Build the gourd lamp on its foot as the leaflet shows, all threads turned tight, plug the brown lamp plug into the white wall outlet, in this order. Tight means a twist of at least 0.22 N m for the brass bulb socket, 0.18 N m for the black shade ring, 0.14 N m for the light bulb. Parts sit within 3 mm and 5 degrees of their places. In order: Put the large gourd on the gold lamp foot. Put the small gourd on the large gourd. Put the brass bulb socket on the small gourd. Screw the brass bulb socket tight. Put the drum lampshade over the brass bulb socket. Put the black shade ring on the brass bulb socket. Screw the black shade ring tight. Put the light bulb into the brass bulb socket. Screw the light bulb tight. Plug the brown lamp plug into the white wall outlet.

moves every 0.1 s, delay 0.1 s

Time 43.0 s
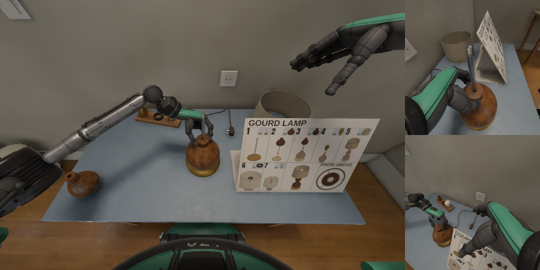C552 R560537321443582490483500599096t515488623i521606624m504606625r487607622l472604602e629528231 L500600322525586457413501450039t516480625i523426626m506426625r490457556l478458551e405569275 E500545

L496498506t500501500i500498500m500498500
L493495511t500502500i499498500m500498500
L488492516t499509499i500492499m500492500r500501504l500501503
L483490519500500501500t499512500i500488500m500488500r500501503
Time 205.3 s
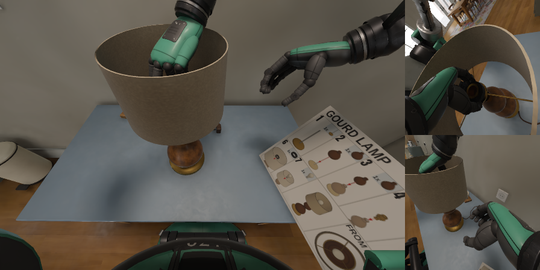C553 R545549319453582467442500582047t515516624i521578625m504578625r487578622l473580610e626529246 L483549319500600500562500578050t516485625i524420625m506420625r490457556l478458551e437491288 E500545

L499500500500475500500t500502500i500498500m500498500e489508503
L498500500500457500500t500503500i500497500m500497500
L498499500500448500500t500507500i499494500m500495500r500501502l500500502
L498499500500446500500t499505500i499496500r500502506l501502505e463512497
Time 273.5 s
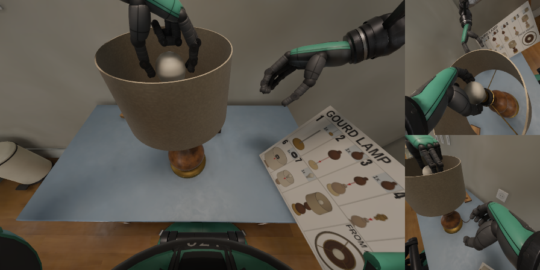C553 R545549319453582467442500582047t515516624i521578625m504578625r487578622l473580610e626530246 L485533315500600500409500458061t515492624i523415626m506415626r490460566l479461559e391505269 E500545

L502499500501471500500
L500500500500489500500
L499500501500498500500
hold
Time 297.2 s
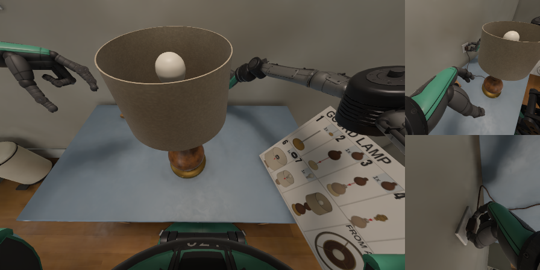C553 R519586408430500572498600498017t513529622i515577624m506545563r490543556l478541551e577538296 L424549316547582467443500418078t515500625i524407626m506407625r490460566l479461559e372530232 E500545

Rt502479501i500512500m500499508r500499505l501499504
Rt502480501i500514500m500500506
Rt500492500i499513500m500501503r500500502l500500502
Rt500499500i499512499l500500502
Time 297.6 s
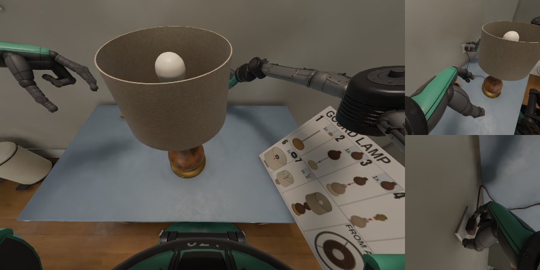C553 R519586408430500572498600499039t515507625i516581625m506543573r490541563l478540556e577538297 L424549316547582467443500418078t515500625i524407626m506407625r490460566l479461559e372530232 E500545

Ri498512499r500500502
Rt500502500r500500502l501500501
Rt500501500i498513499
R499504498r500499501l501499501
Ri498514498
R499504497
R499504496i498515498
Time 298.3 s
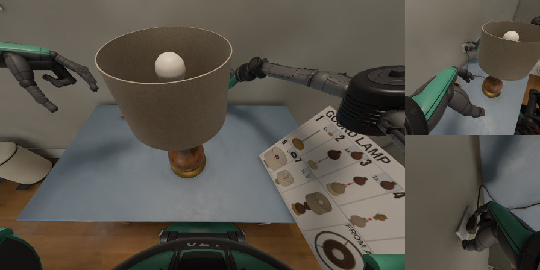C553 R519585409430499572498600499041t515507624i515584626m506543574r490540566l479539559e577538297 L424549316547582467443500418078t515500625i524407626m506407625r490460566l479461559e372530232 E500545

R499505493
R500505489i498515498
R502504482
R505504474i496515498
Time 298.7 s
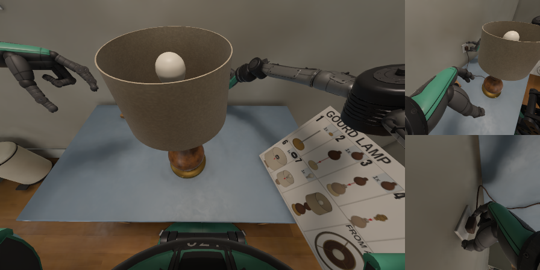C553 R519585407431498572498600500042t515507624i517584626m506543574r490540566l479539559e579537296 L424549316547582467443500418078t515500625i524407626m506407625r490460566l479461559e372530232 E500545

R511503466i496515497
R517492467i499497500
R518492468i501489502
R517493471i501489502
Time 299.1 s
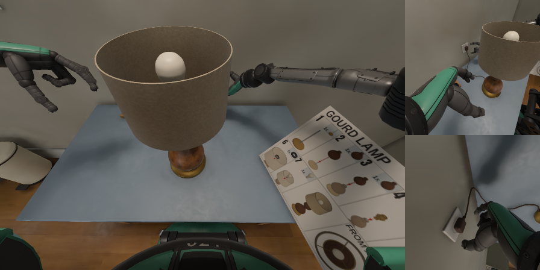C553 R523585396430500572498600499048t515507624i514598624m506543574r490540566l479539559e591530291 L424549316547582467443500418078t515500625i524407626m506407625r490460566l479461559e372530232 E500545

R514494478
R509496484
R505498492
hold
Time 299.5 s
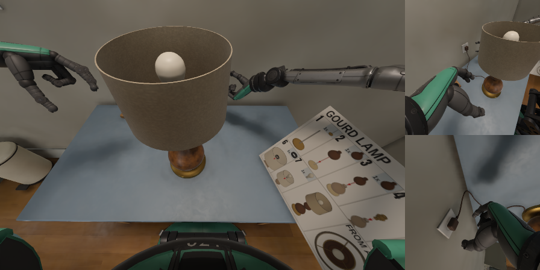C553 R529583386430500572498600498043t515507624i515587626m506543574r490540566l479539559e600524285 L424549316547582467443500418078t515500625i524407626m506407625r490460566l479461559e372530232 E500545

hold
hold
hold
R500499499t500498500i501503500m500500504
Rt500492501i503509501m499504522
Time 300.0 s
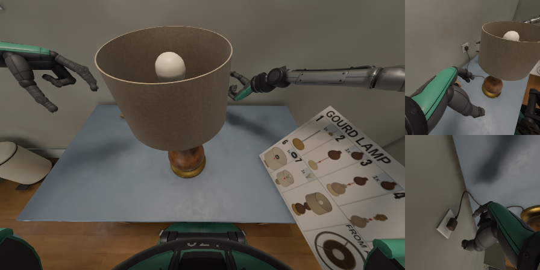C553 R529583386430500572498600498043t515507624i515587626m506543574r490540566l479539559e600524285 L424549316547582467443500418078t515500625i524407626m506407625r490460566l479461559e372530232 E500545

Rt500486500i506512500m498525542
Rt500484498i506512499m499549543
Ri506510498m501557526
Rm502536507
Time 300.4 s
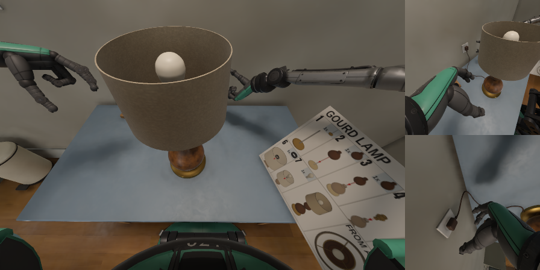C553 R529583386430500572498600498083t515491624i521601625m504578623r490540566l479539559e600524285 L424549316547582467443500418078t515500625i524407626m506407625r490460566l479461559e372530232 E500545

Rm501518500
hold
hold
hold
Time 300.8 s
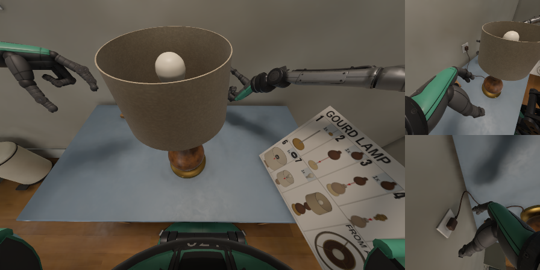C553 R529583386430500572498600498096t515488623i524606624m506606625r490540566l479539559e600524285 L424549316547582467443500418078t515500625i524407626m506407625r490460566l479461559e372530232 E500545

R502496498500499499500t500508501i500497501m500496500
R505491496500498498500t500514501i500492501m500491500
R510485492499497496500t500516501i500489501m500487500
R515480486498495493500t500514500i500488500m500487500
R522475480498494491500t500514500i500489500m500487500
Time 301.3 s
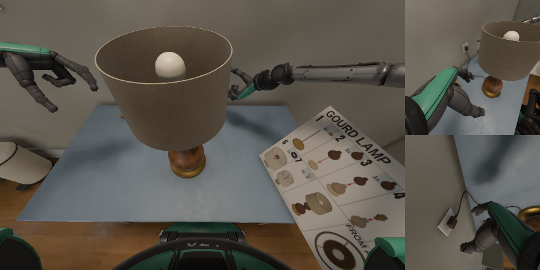C553 R531580384428503570501600497081t515501624i524597626m506597625r490540566l479539559e602522283 L424549316547582467443500418078t515500625i524407626m506407625r490460566l479461559e372530232 E500545

R526472475497492490500t500507500i500489500m500488500
R530473471497491489500t500507500i500488500m500489500
R532474469497490488500i500495500m500495500
R534477467497490487500i500495500m500496500e523499468
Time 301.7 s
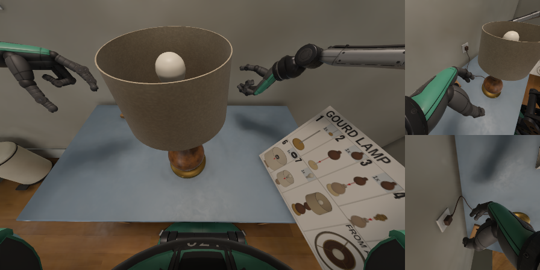C553 R541569373423515562516599495054t515513624i524583626m506581625r490540566l479539559e610514273 L424549316547582467443500418078t515500625i524407626m506407625r490460566l479461559e372530232 E500545

R535479466496490487500t500503500e522507469
R536480465496490487500t501512498i499493499m500493499r500501498l500500498e519508470
R536481465496490487500t500503500i500498500m500498500r500501500l500500501
R535482465496489486500t500497500m500501500l500500501
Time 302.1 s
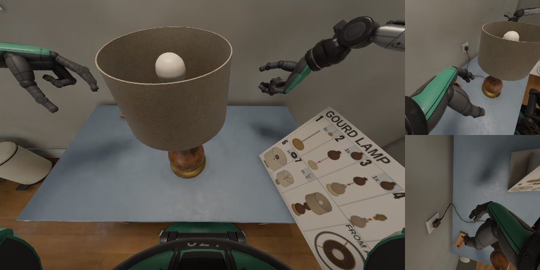C553 R555561359420533550534594494042t515519624i524577625m506576625r490540566l479539559e619515260 L424549316547582467443500418078t515500625i524407626m506407625r490460566l479461559e372530232 E500545

R535482464496489486500t499493501i500502500r500500501
R535484463496489487500i500501500
R536485463496489487500
R536486463496489486500
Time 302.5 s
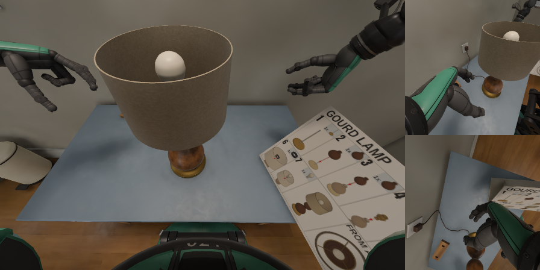C553 R570555343421550536552585496045t515517624i524577625m506577625r490541566l479539560e625518248 L424549316547582467443500418078t515500625i524407626m506407625r490460566l479461559e372530232 E500545

R536488463496490486500
R536489462496490486500
R535490461496489486500
R535491461496489486500
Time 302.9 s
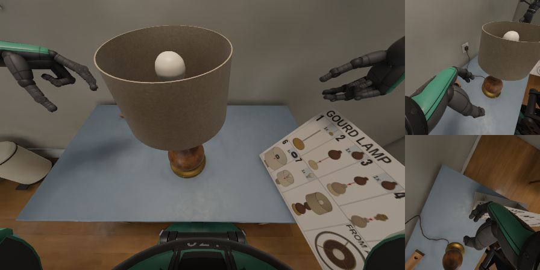C553 R585551327428566523568573500046t515516624i524577625m506577625r490541566l479539560e628524238 L424549316547582467443500418078t515500625i524407626m506407625r490460566l479461559e372530232 E500545

R535492460496489486500
R535494460495489486500
R533497461495489486500e501515480
R526500468496491489500e500506478 Le500499500
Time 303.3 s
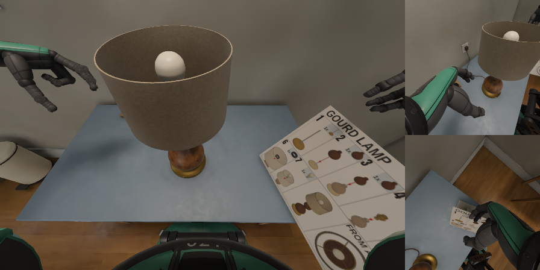C553 R600548310441580509580559509046t515516624i524577625m506577625r490541566l479539560e629532230 L424549316547582467443500418078t515500625i524407626m506407625r490460566l479461559e372530232 E500545

R520501475497493492500e499499477 Le500500501
R516503479497495493500e499497479 Le500501501
R515502480498495493500e499498480
R516507476498494492500e496499474 Le500498499
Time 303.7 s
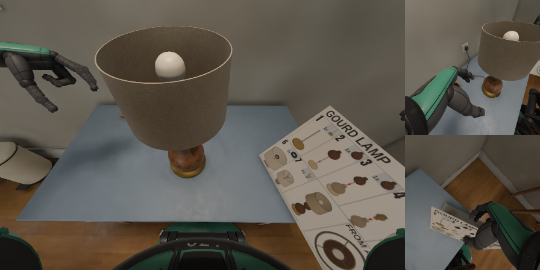C553 R610549298451587500586548515046t515516624i524577625m506577625r490541566l479539560e629533221 L424549316547582467443500418078t515500625i524407626m506407625r490460566l479461559e372530232 E500545

R517513471498492490500e493499465
R513518472497493491500e492496466
R508518479498495493500e492496471
R503515488499497496500e493493480
